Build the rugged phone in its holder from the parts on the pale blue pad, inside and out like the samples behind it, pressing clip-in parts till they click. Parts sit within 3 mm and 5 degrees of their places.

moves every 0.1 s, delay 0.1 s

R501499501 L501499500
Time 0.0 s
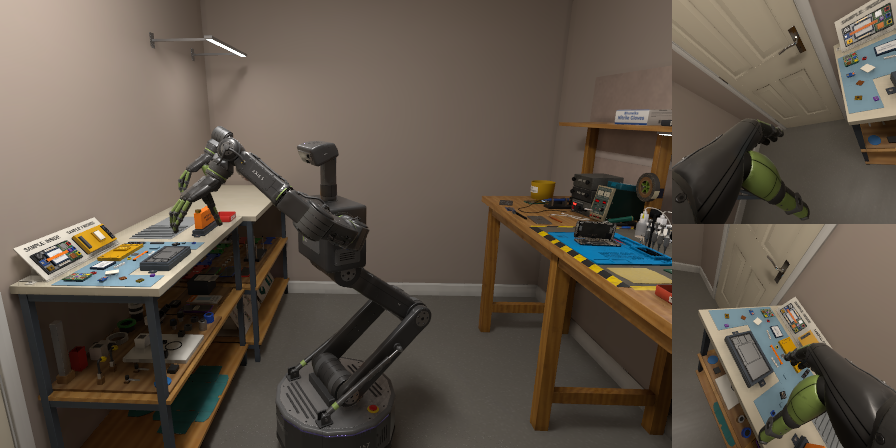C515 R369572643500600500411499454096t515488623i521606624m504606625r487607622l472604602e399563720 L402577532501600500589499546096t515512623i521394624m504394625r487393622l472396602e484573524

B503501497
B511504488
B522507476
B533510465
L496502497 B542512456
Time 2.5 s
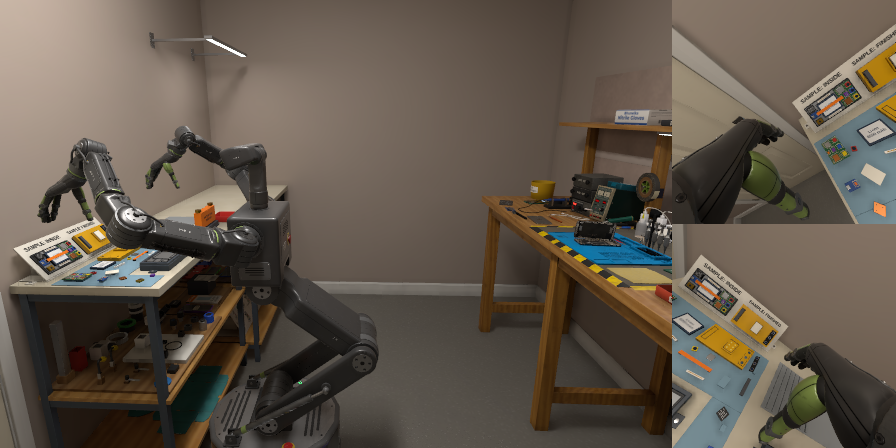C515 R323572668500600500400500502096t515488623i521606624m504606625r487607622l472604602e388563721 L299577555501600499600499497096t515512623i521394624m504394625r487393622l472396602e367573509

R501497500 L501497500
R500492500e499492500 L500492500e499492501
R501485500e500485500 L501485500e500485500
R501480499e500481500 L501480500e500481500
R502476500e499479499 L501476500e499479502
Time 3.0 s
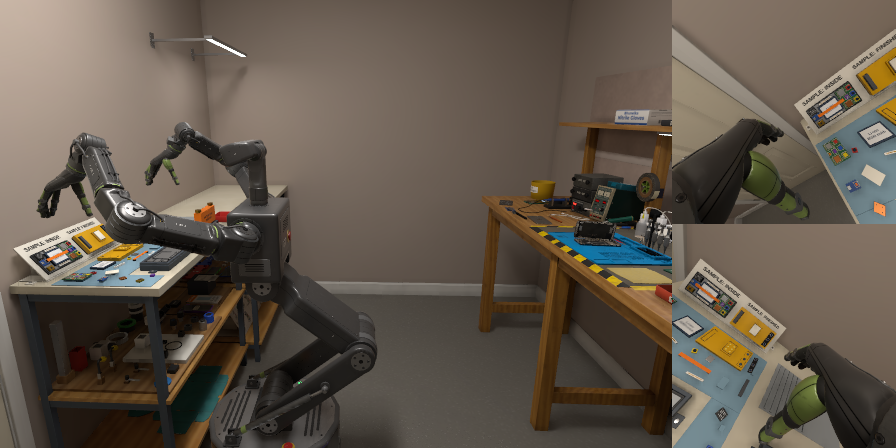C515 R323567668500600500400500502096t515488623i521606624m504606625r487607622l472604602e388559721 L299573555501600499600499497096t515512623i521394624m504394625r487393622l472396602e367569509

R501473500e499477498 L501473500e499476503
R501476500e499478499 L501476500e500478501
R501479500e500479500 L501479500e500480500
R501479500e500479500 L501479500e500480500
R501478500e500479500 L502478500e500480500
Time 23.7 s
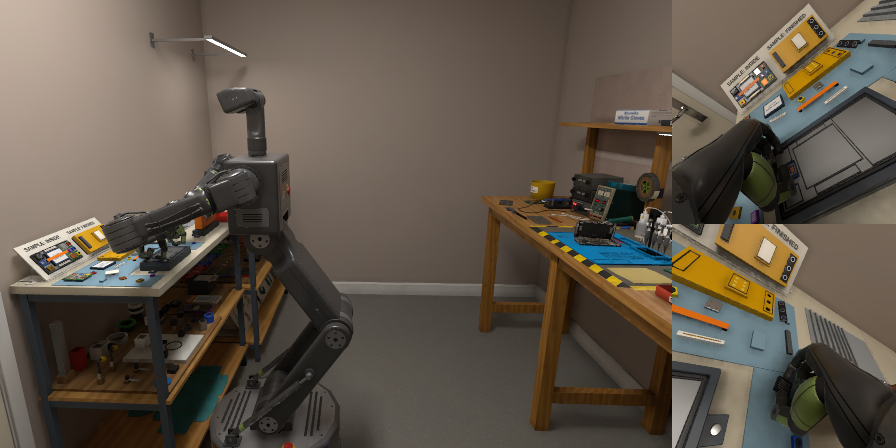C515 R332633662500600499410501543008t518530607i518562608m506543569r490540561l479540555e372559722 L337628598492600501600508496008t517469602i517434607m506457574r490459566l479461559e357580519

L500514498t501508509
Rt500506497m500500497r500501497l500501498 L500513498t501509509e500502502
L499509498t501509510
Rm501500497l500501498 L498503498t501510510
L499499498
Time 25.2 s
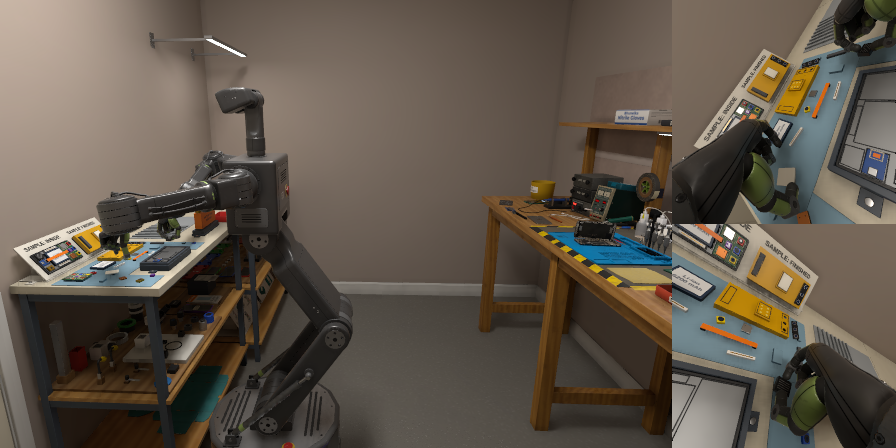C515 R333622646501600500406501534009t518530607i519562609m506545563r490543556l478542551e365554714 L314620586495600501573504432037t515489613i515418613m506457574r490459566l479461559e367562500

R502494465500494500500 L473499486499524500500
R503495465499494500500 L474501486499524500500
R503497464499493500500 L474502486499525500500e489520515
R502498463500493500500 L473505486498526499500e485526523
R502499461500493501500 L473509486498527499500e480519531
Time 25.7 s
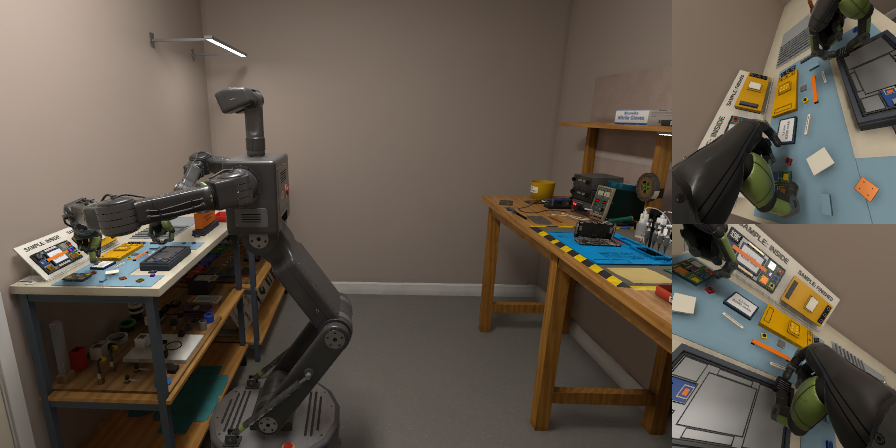C515 R334620626501600499402501522009t518530607i519562609m506545563r490543556l478542551e355553698 L299620578497600502534502406037t515489613i515418613m506457574r490459566l479461559e364564504

R502501459499492500500 L474511486499526499500
R503503454499491500500 L478513489499521499500
R503505453499491500500 L485515492499516500500
R503506463500493501500 L493511495499509500500
R502507476500496501500 L499506498
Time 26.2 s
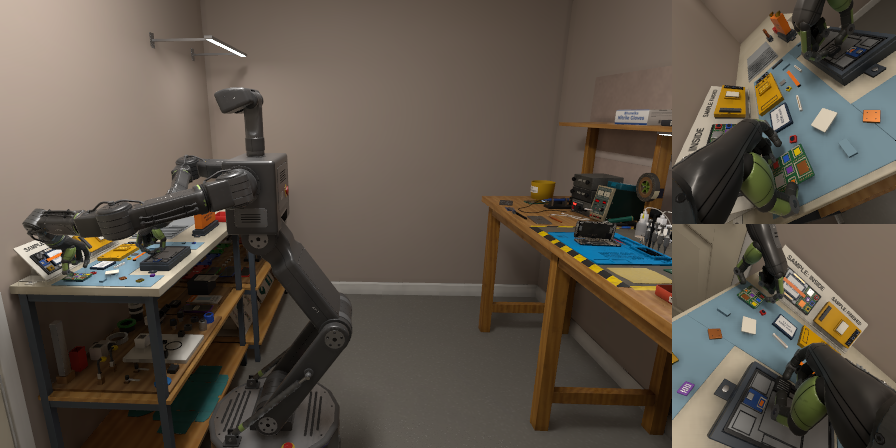C515 R334622602501600499400502507009t518530607i519562609m506545563r490543556l478542551e349555677 L287628572501600501496501400037t515489613i515418613m506457574r490459566l479461559e354572522

R502506488499498500500
R502504497499499500500
hold
hold
hold
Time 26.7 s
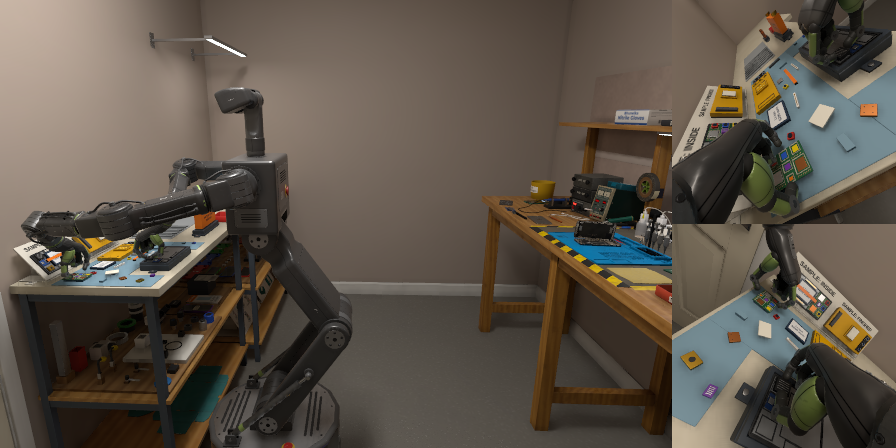C515 R335625597501600499400501504009t518530607i519562609m506545563r490543556l478542551e348558671 L287629572501600501495501400037t515489613i515418613m506457574r490459566l479461559e353572524

L501499500
hold
hold
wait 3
R501499502 L502499502
hold
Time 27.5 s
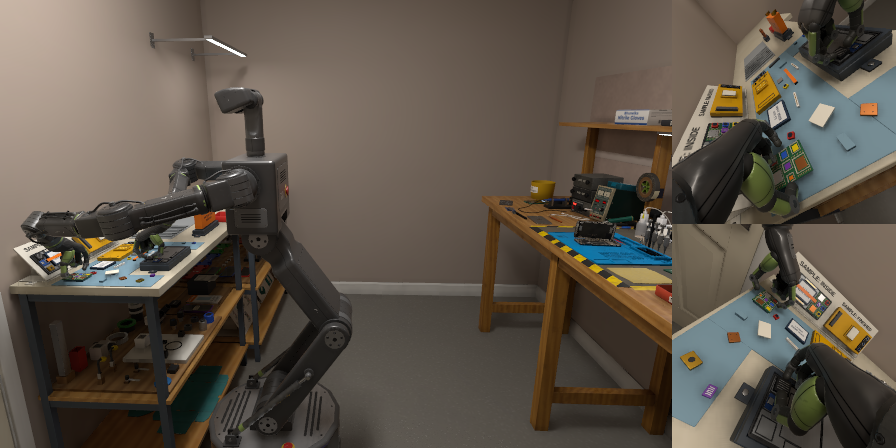C515 R335625597501600499400501504009t518530607i519562609m506545563r490543556l478542551e348558671 L287629571500600501495501400037t515489613i515418613m506457574r490459566l479461559e353572524

hold
R501499501500502500500 L501498501
R500500502500503500500
R501501502
R501502501
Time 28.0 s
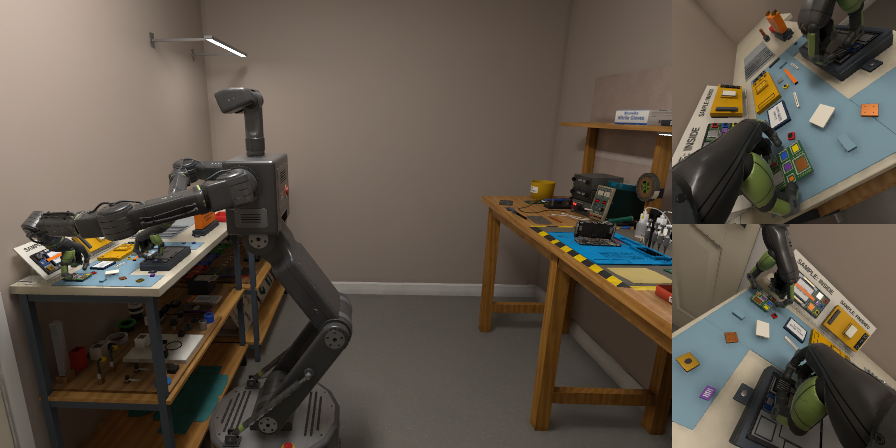C515 R335625598501600499400501506009t518530607i519562609m506545563r490543556l478542551e348558671 L287629572500600501495501400037t515489613i515418613m506457574r490459566l479461559e353572524

R501502501
Rt500504498i500494497
Rt500501499i500498499
Rt500499500i500501500
Rt500496500i501503500
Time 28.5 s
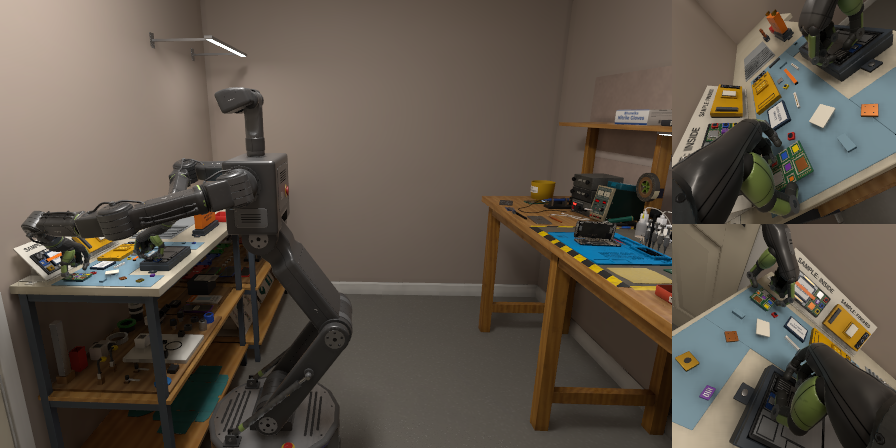C515 R335626598501600499400501506009t518530607i518562609m506545563r490543556l478542551e348558671 L287629572500600501495501400037t515489613i515418613m506457574r490459566l479461559e353572524

Rt500495501i500505500
Rt500497500i500505500m500500501
Ri499503500m500499502r500499501l500499501
hold
Rm500500501
hold
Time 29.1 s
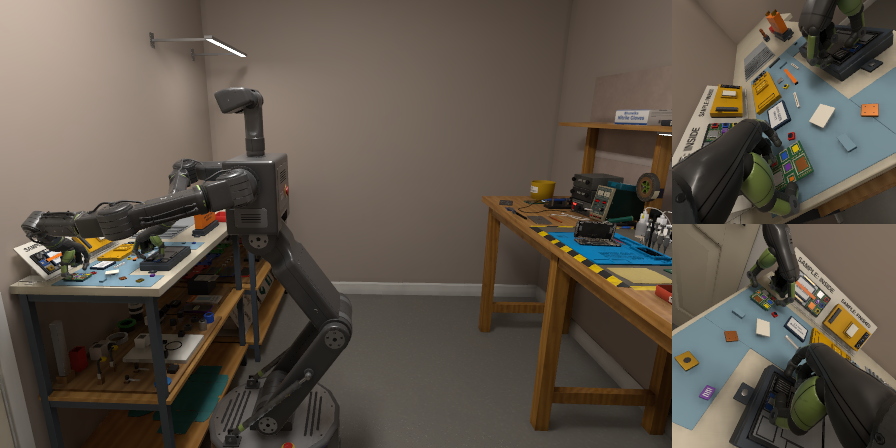C515 R335626598501600499400501506015t518526607i518568609m506544565r490542557l478541552e348558671 L287629572500600501495501400037t515489613i515418613m506457574r490459566l479461559e353572524

R501497501
R501495501
R501495501t500501500m500499503r500500502l501500502
R501496501m500499505r500499504l501499504
Ri500499499m500499507l501499503
Rm500500506r500497504l501498503
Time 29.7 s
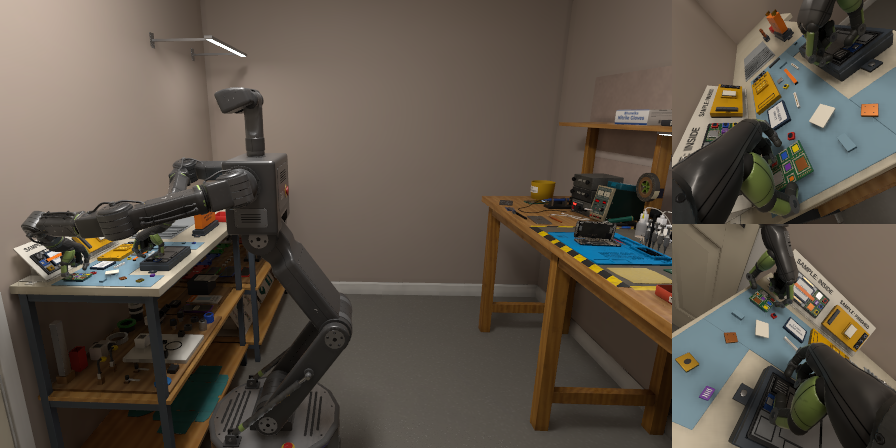C515 R335625598501600499400501506015t518526607i518568609m506544566r490542558l478541553e348558671 L287629572500600501495501400037t515489613i515418613m506457574r490459566l479461559e353572524

Rm500500504r500498504l501499503
hold
Rm500500501l500500502
R500499501m500500501r500501502 L502499501
R492498501501500503500l500500501 L502503501499501500500
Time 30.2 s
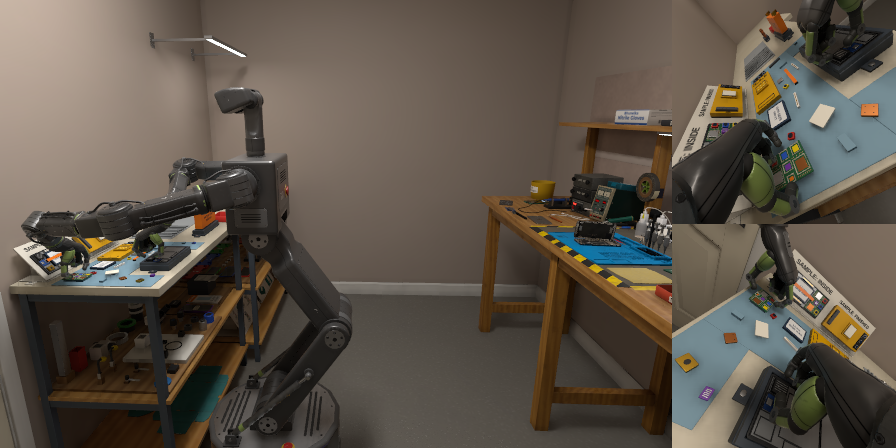C515 R335625598501600499400501506013t518527607i518567608m506543574r490539564l479539558e348558671 L287629572500600501495501400037t515489613i515418613m506457574r490459566l479461559e353572524

R484497501501500505500l500500501 L503506500
R488499500 L503507501
R496501501 L502506501t500497496i500502497
R501503501 L501503501t500497500i500503500m500500499
R502505501 L501501501t500498497i500504495m500499500
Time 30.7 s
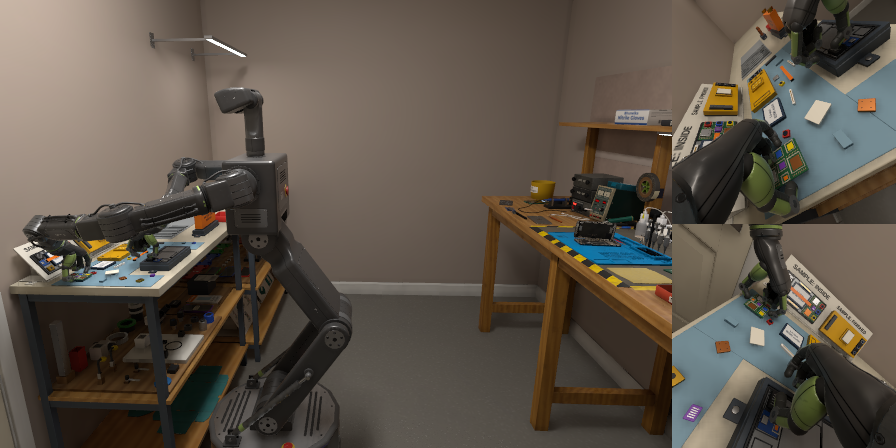C515 R329625598497600500400497506013t518527607i518567608m506543574r490540566l479539559e348557670 L287632572501600500494500400036t515489612i515418613m506457574r490459566l479461559e353574525

R502506501 Lt501496496i501504496
R502508501t500499500 Lt500499500i500500501
R502510501t500499501 Lt500497502i500501503m500500499r500500499l500500499
R502511502 Lt500497502i500503502m500500497r500500497l501500497
R502513502t501497504
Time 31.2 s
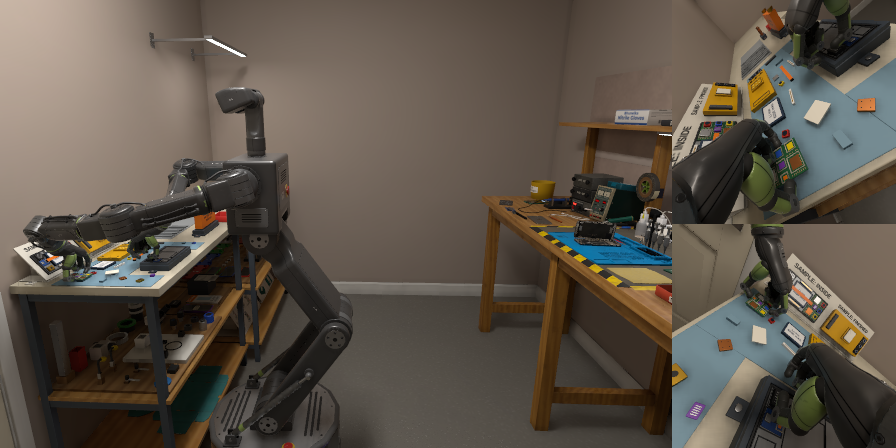C515 R330626598497600500400497506011t516529603i518567608m506543574r490540566l479539559e348558670 L288632572500600500494500400032t515486611i515421612m506456574r490459565l478461559e353574526

R502514502t501496505 Lt500497499m500500497r500500497
R502514502t502496506 Lm500500497r500500497l500499498
Rt502495507 Lm500500497
Rt503494508 Lm500500497r499499498
Rt503493509 Ll500499499
hold
Rt504492509
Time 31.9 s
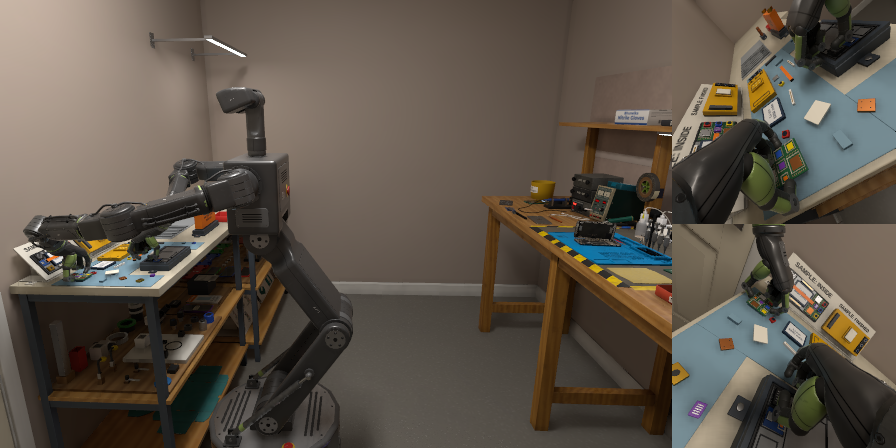C515 R330626597497600499400497506010t516530602i518567608m506543574r490540566l479539559e348559670 L288632572500600500494500400032t515485611i515422611m506456568r490459560l479460554e352574526

R501513503t504491510
R500508503
R499503503t504490510
R500499502t504491508 L500498500
R502495501 L501496500
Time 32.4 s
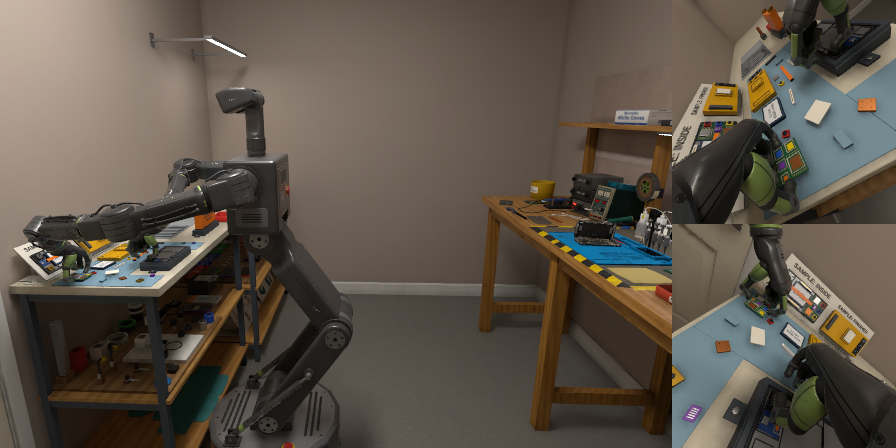C515 R329625598498600500400498506014t518526608i518567608m506543574r490540566l479539559e348558670 L287633572501600500494500400032t515486611i516422611m506456568r490459560l478459554e352574526

R504490503t502494503 L502494501
R505484507 L503491501i500502499
R507476519t498503496 L505486504t500497499i500502499
R510473532t497506495 L510482510t500496499i500503499m500500499r500500499
R512477544500501499500t497506495 L520481520i500504499m500500498r500499498l500500499
